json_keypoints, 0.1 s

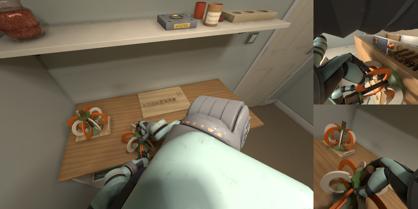R 276 -272 155, 23 25 -94, 84 -54 6, 54, tips 12 6 104, 19 69 105, 4 75 105. L 205 -192 116, 52 -52 -68, 72 69 2, 1, tips 11 -30 105, 17 -44 105, 1 -43 105. Base. Head -57 49. Camera 33 -66 746, 36 -55 -76, -84 -55 0
{"right": {"points": [248.6, -302.5, 267.9, 245.4, -252.8, 152.7, 307.3, -292.1, 157.5], "thumb": [12.1, 5.6, 104.4], "index": [18.9, 68.7, 105.2], "middle": [4.3, 74.8, 105.1]}, "left": {"points": [142.8, -129.1, 196.9, 212.7, -184.5, 115.9, 197.2, -199.2, 115.5], "thumb": [11.4, -29.5, 104.7], "index": [17.0, -43.5, 104.6], "middle": [1.1, -43.3, 105.4]}, "base": [0.0, 0.0, 0.000], "head": [-0.994, 0.855]}

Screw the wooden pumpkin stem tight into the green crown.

{"right": {"points": [247.1, -303.3, 263.6, 251.3, -257.5, 149.0, 299.8, -290.1, 152.7], "thumb": [20.2, 38.6, 97.4], "index": [16.9, 48.7, 101.2], "middle": [3.3, 60.8, 103.1]}, "left": {"points": [142.9, -129.4, 196.9, 212.3, -185.3, 115.9, 197.8, -199.1, 115.5], "thumb": [14.0, -46.3, 98.7], "index": [17.3, -39.3, 102.8], "middle": [3.8, -33.5, 100.1]}}
